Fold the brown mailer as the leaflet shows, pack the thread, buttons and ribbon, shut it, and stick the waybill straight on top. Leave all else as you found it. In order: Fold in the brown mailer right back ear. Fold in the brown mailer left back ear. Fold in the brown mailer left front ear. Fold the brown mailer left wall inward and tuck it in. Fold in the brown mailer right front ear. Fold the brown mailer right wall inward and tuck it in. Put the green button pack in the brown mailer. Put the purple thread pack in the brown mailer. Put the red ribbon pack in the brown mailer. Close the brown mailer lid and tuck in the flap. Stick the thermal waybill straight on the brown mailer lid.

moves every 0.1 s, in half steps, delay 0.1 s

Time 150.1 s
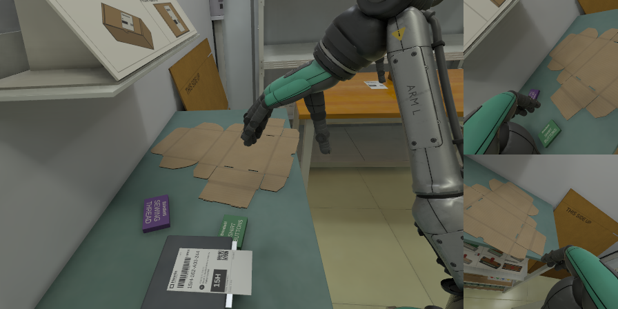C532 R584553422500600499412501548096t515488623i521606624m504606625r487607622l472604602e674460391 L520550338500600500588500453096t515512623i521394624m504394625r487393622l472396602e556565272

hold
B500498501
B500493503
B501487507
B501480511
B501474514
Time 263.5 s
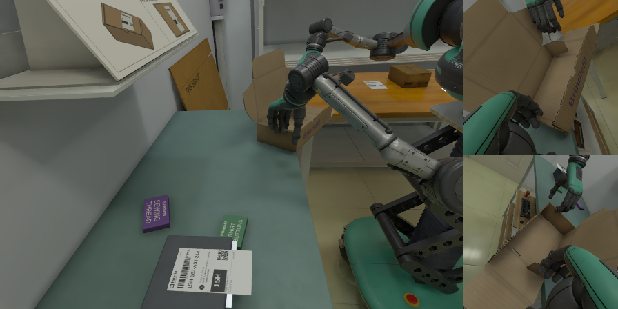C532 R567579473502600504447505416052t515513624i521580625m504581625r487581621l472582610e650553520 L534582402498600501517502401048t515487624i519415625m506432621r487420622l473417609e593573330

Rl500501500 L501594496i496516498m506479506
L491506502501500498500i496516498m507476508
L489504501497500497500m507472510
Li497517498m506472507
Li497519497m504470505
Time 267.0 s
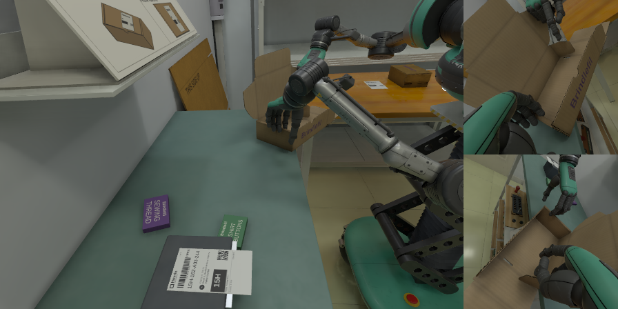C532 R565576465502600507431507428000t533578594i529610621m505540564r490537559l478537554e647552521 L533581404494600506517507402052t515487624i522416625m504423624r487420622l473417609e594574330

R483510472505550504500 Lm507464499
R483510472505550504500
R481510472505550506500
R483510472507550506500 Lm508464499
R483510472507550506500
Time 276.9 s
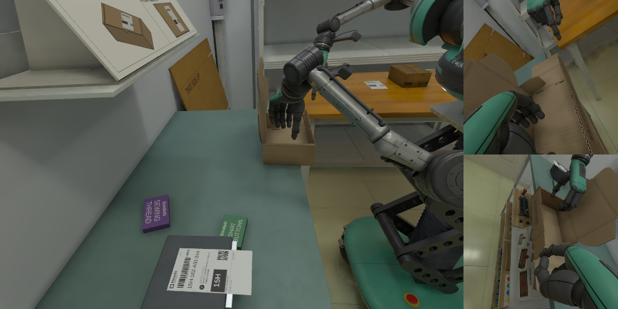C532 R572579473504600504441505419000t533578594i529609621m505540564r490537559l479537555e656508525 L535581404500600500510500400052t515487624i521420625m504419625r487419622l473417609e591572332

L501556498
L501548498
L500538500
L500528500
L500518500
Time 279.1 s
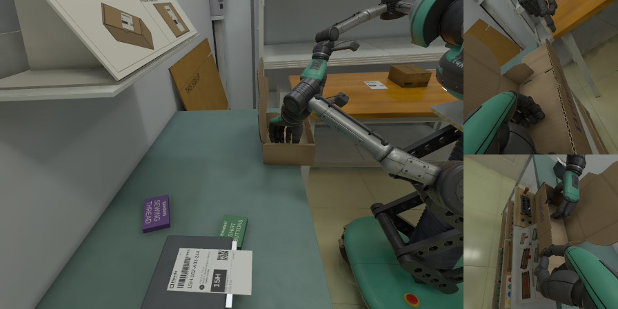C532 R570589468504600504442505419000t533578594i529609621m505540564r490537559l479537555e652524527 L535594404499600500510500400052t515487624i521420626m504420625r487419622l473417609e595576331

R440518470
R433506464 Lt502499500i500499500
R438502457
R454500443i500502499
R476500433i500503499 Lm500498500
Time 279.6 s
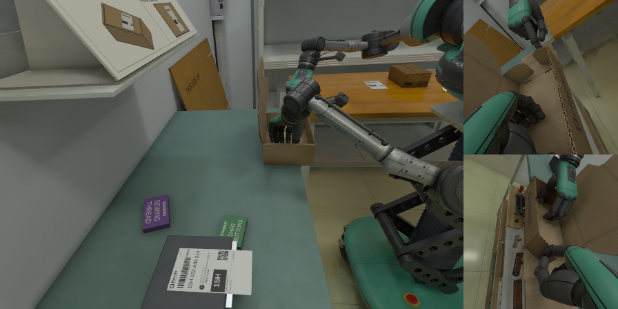C532 R555591457504600504442506419000t533578594i529607622m505540564r490537559l479537555e637554518 L535594404499600500510500400052t515487624i521420625m504420625r487419622l473417609e595576331

R499500437
R513500448i500504499 Lt502498500
R513500468
R506498487499502502500i501502499 Lm500499501
R498496506500508500500i500499500 Li499499500
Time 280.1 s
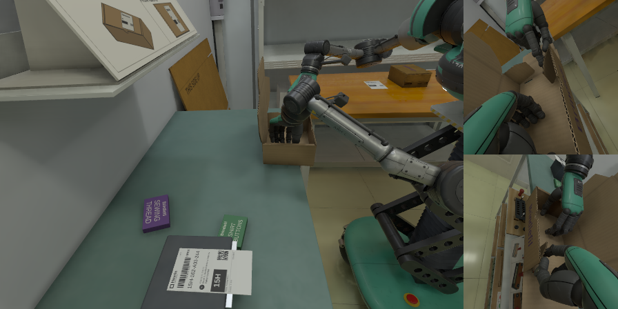C532 R556591446503600504441505420000t532577595i529611621m505540564r490537559l479537555e633558514 L535594404499600500509500400053t515487624i522420625m504419625r487419622l473417609e595576331

R493488523500514500500
R495474544500512500500
R497462562500510500500 Li499500500
R496458565500510500500
R489464561498514499500
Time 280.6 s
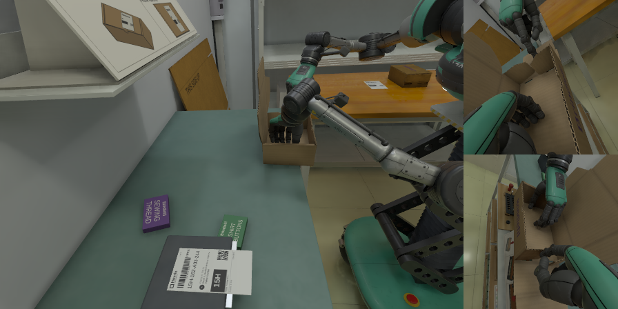C532 R556583458503600504432505427000t533578594i528610621m505540564r490537559l479537555e638550520 L535594404499600500509500400053t515487624i521419625m504419625r487419622l473417609e595576331

R460490559498528501500 Lm500500501
R431516557497540503500
R418528553496544505500 L500518500
R418532545496544505500
R437530515499534504500
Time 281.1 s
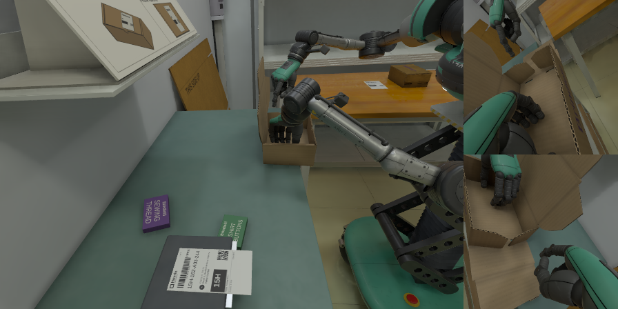C532 R539586473501600499411501454000t533578594i528610621m505540564r490537559l479537555e635552518 L535594404499600500509500400053t515487624i521420625m504420625r487419622l473417609e595576331

R462526481501520502500 L501516498t501497501
R495522459 Lm499499501
R525522451
R547520451 Li501500500
R556516450
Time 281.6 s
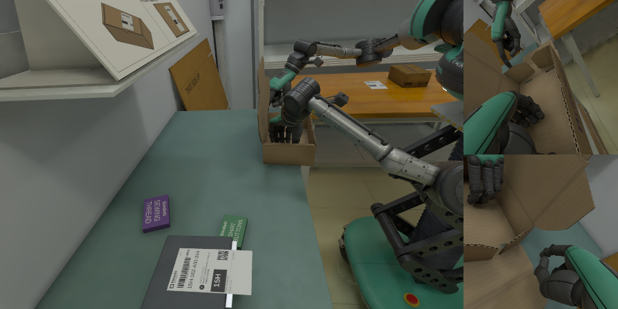C532 R541592463500600500408500462000t533578594i528610621m505540564r490537559l479537555e635557516 L535594404499600500509500400053t515487625i521419625m504420625r487419622l473417609e595576331

R546508442
R527504435
R501502432 Lt502497500
R481500436
R474502453498500499500i501500500 Lt502497499
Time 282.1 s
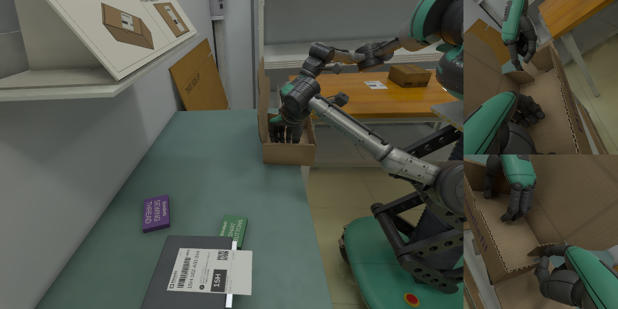C532 R546593447500600500408500462000t533578594i528609621m505540564r490537559l479537555e631563510 L535594404499600500509500400052t515487625i521420625m504420625r487419622l473417609e595576331

R477500472
R490498493t500499501
R505494510500500500500
R522482533
R528466554i500502500
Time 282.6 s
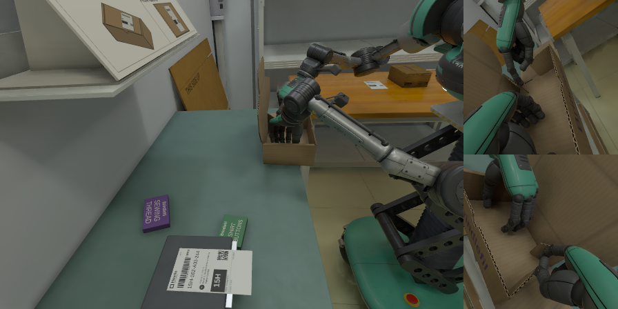C532 R546591446500600499407500462000t533578595i529609621m505540564r490537559l479537555e630562510 L535594404499600501509501400053t515487624i521419625m504419625r487419622l473417609e595576331

R518452561499498502500 Li499500500
R504446557498498506500 Lt502496500
R503448538491494516500i500499500
R507454521486488527500e562442537 L501518498
R495466509488488526500e546450528
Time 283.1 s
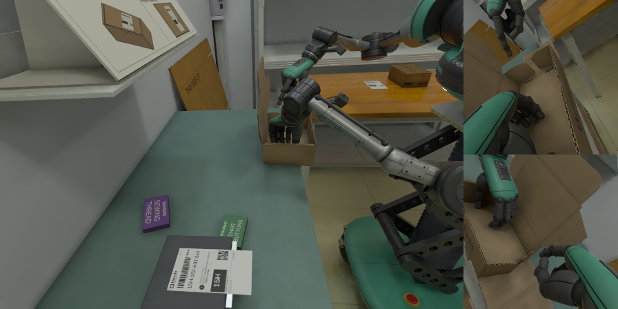C532 R548577458487599493410486458000t533578595i529610622m505540564r490537559l479537555e643549521 L535594404499600501509501400053t515487624i521419625m504419625r487419622l473417609e595576331

R477478506493492519500e516482509 Lt502496501
R454490508495496511500t500501500
R445498509
R463502506 L500518500i501500500
R485502502
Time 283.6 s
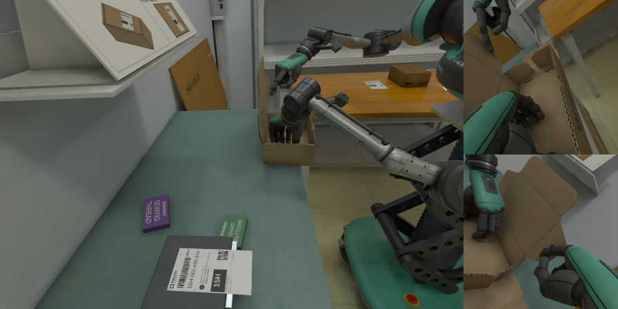C532 R539574460478597489414476455000t533578595i529609622m505540564r490537559l479537555e641551520 L535594404499600500509500400052t515487625i521419625m504419625r487419622l473417609e595575331

hold
L501516498t502496500
Ri499501500
Lm500500501
hold
R496502499i499501499
Ri499502499 Lt502497499
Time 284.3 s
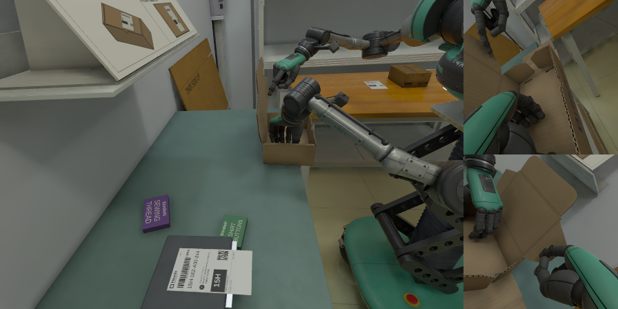C532 R539574460478597489414475455000t533578595i529609622m505540564r490537559l479537555e640551520 L535594404499600500509500400052t515486625i521419625m504419625r487419622l473417609e595575331

Ri499501499
hold
Ri500501499
R484500504
R460500507 L501518498
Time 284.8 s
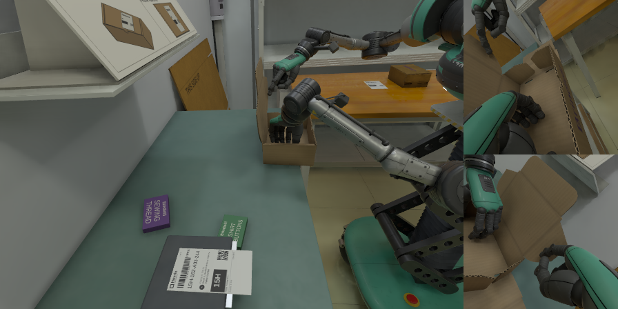C532 R538575460478597489414475455000t533578595i529610621m505540564r490537559l479537555e639552519 L535594404499600501509501400052t516486624i521420625m504419625r487419622l473417609e596576331

R454500508
R465502505i499502500 Lt501498501
R496502501
R533502495 Lt500498501
R562502493500500500500i499502500 L502518499
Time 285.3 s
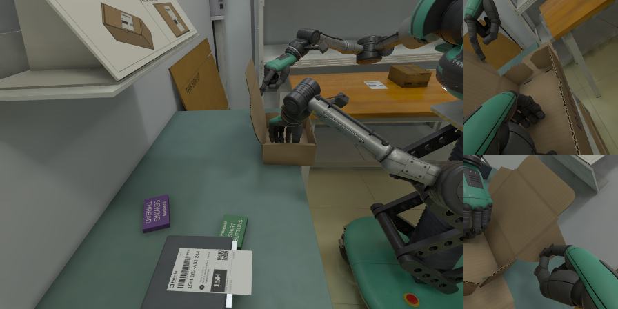C532 R532575461478597489414476455000t533578595i529609621m505540564r490537559l479537555e635554517 L535594404499600501510501400051t516486624i521419625m504419625r487419622l473417609e596575331

R578502496500498500500 Lt499499500
R572506504500492500500i500499500 L502518499
R548508514498486499500 Lm501501500
R527506520498484499500i501499500e529396521 Lt499500500
R523506515498480499500e510352515
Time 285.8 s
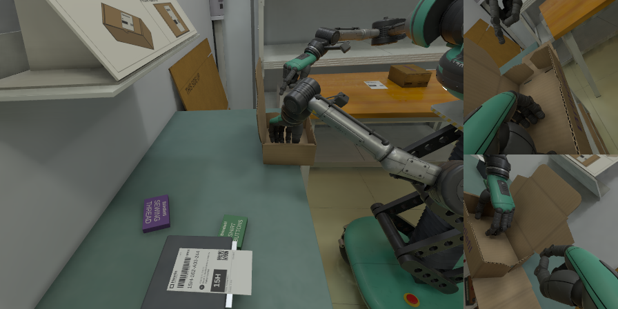C532 R550576463478597487417474450000t533578595i528610621m505540564r490537559l479537555e652532526 L535594404499600500510500400051t516486624i521419625m504419625r487419622l473417609e595575331

R522508525498482501500
R521508543498484501500
R519504556497482503500 L501516498
R523508548495478503500 Lt499501500m500500501
R521508542497478503500 Li499501500
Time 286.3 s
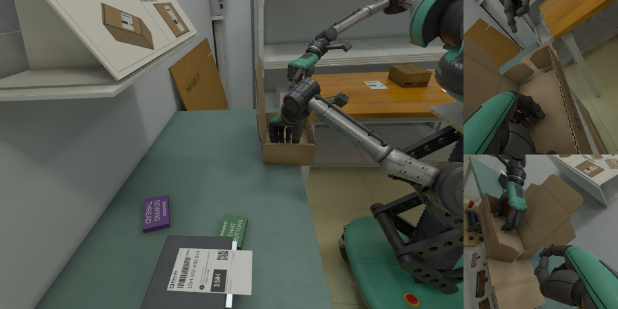C532 R556577472478596481428471437000t533578595i529610621m505540564r490537559l479537555e658511526 L535594404499600500510500400051t516486624i521419625m504420625r487419622l473417609e595576331

R514506529497482503500 Lt498501500
R507504512
hold
R500502500
Li500500501
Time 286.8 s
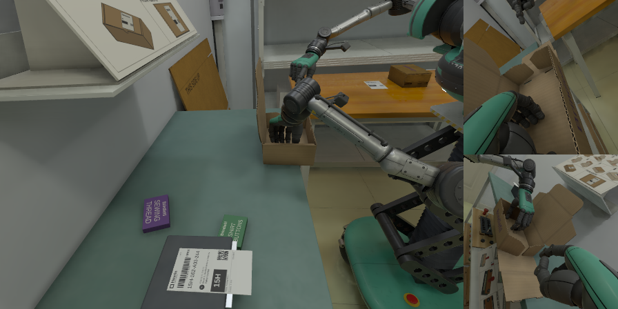C532 R560578477479595477435469431000t533578595i529610621m505540564r490537559l479537555e660512526 L535594404499600500510500400051t515486624i521420625m504420625r487419622l473417609e595576331

hold
Lm501499501
R497498489500496500500 L501516498499500498500t498501501i501499500m501498501
R496496472500488500500
R495492453498480501500e477526506 L501518498
R495486438495474503500e472538504 Le507500498
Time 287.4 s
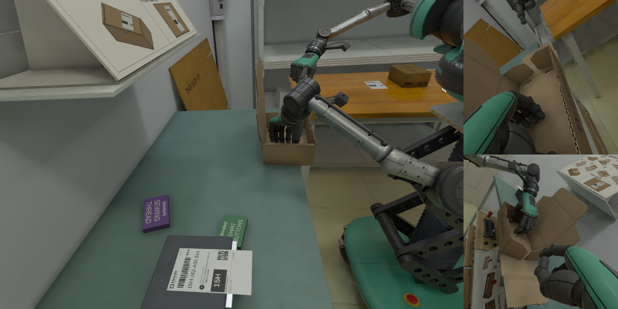C532 R559578473480595475440468427000t533578595i529610621m505540564r490537559l479537555e659513526 L535594404499600500510500401051t515486625i521420626m504420626r487419622l473417609e595576331

R497482430497472503500 Lt498502500
R498482427497470503500 Lm500498500
R494468436498472508500e470578495 Lm500498500
R496470451500478508500e474590488 L501516496
R495472474500486508500e483598480 Li499500500
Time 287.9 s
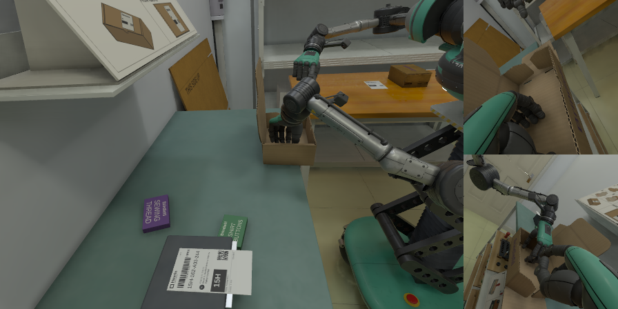C532 R559570454482593468464464414000t533578595i529610621m505540564r490537559l479537555e649534526 L535594404499600500510500401052t515486625i521419626m504420625r487419622l473417609e595575331

R491474495502496507500e489600474 Lt499502499
R489480518503506505500e497598466 Li499501499
R489488538501516502500e507594460 Lm499499501
R492498558502524499500e515584456 L501516498t500502500
R497510568502530492500e517574455 L501516498
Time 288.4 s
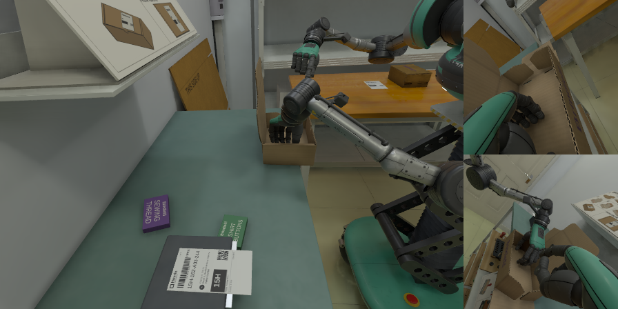C532 R557566461476593471458463417000t533578595i529610621m505540564r490537559l479537555e650560516 L535594404499600501510501400052t514487624i520420625m504420625r487419622l473417609e595576331

R501516569503530490500e519562457 Li501500501
R505520562501528490500e519548464
R508518552501524490500e517534471 Lt501502501
R508514538502518492500e512522481 L499518498
R503508520502510494500e505510491 Lm500498501
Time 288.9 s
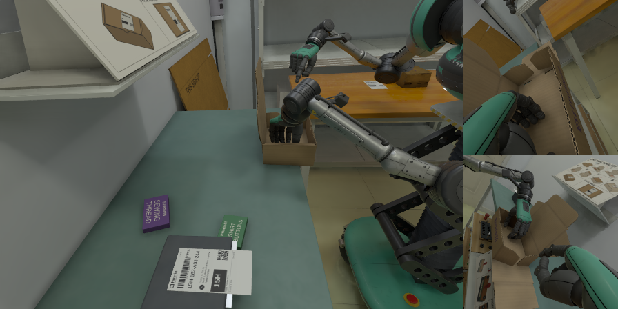C532 R559571477478595477436468430000t533578595i529610621m505540564r490537559l479537555e655573507 L535594405499600501510501400052t514487624i521420626m504420625r487419622l473417609e595576331

Li500499500
R496500499
L501518496
hold
Lt501502501
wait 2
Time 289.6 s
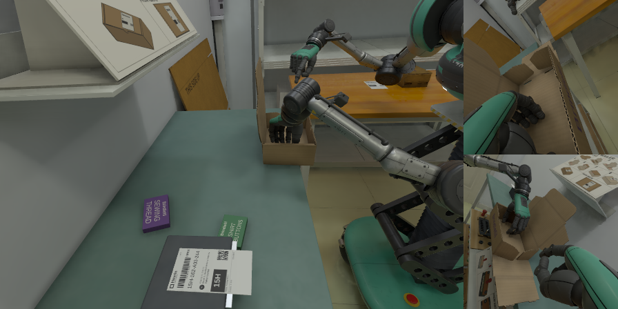C532 R559571477479595478435469431000t533578595i529610621m505540564r490537559l479537555e655573506 L535594404499600500510500400052t515486625i521420626m504419625r487419622l473417609e595575331

R498498499
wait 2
L501518498
Rt500496504i499500500m500499502
Rt498480519i497499502m500496515r500497505l500499502 Lt502503500
Rt491446531i494497502m499516546r499502536l502494516
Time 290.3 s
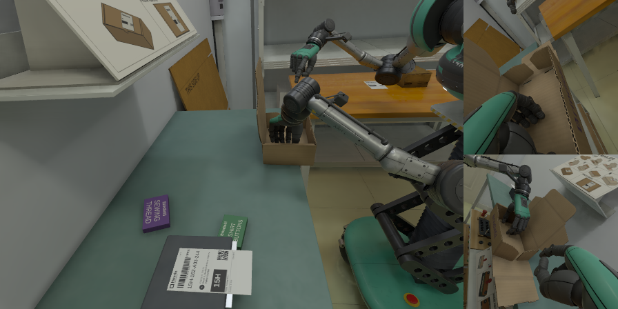C532 R559571477479595478435469431000t533573601i528610622m505538568r490536560l479537555e654573506 L535594404499600500510500400052t515486625i521420626m504420625r487419622l473417609e595575331

Rt487430526i494496503m499545557r497534560l499511544
Rt486436510i495496501m499565541r497568553l493547550 Lt502503500
Rt489457497m499551515r498559526l492570528
Rm500527501r500533503l496549505
Rr500515498l499525493
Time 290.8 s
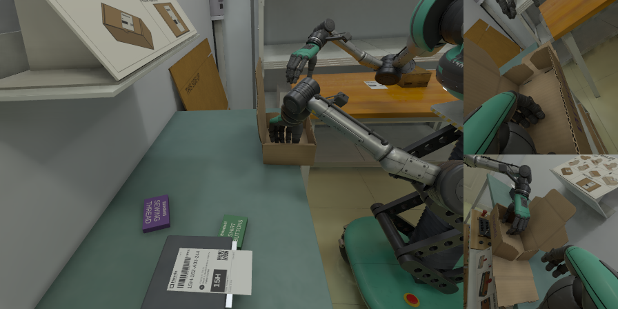C532 R559571477479595478435469431096t516491624i521606624m504603626r487598623l472595607e654573506 L535594404499600500510500400052t515487624i521420625m504420625r487419622l473417609e595575331

Rl500509495 Lm499497501
Rt500499500 L501516496
hold
Lt502503500
R499502498t500501501i500495502m500499500r500499500l500497501
R500506494495494503500t500507502i500487502m500493500r500493500l500493503
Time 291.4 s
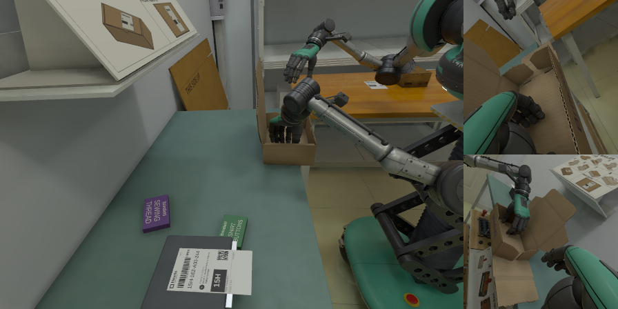C532 R559571477479595478435469431096t515488623i521605624m504606626r487606622l473600605e655573506 L535594404499600500510501400052t515487624i521420625m504420625r487419622l473417609e595575331

R503514488490486505500t500511501i500484501m500489500r500489500l500490504 Li499500499
R507522481485478510500t500514501m500489500r500489500l499488502 L501518498
R512530474480470513500t500511500i500491500m500489500r500489500l499495501 Lm500498501
R515536471477466514500t500510500i500495500m500488500r500489500l499498499 Li501500501
R512538472475466516500t500510500i500495500m500488500r500489500l500499500 Li501500501
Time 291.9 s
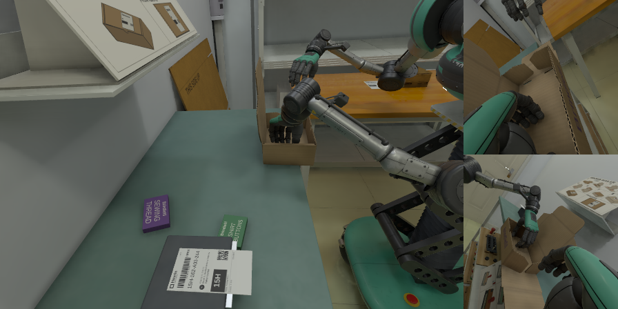C532 R562577471476588458455452425066t515505625i521585626m504588626r487589622l472585609e656579500 L535594404499600500510501400052t515487624i520419625m504420625r487419622l473417609e595575331

R514536481473478515500t500503500i500496500m500495500r500496500l500498500
R514536494472492517500t500502500i500496500m500496500r500496500 Lt503502501
R514536502468504516500t500499500i500499500m500499500
R515536506466512515500t501512499i500495500m500496499 Lm499497501
R512534503471518514500t500502500i500499500m500499500
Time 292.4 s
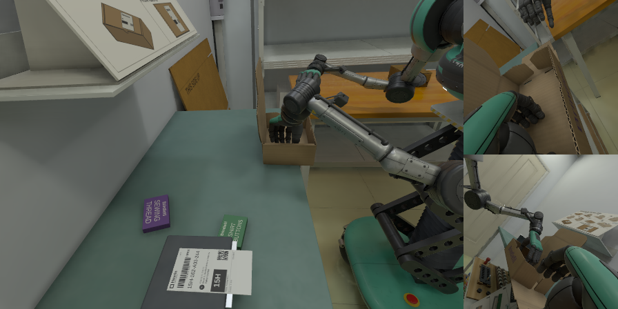C532 R566585468466567435470426440053t515512625i521581625m504581625r487581622l472583609e661587486 L535594404499600500510500400052t515487624i521419625m504420625r487419622l473417609e595575331

R505534497478522512500t500508499i500495499m500497499
R498534487486526506500t499497500i500501500m500501500
R491534481493530504500
R482532476497524503500t500496500e528506460
R470530475498516501500e514500489 Li500501500
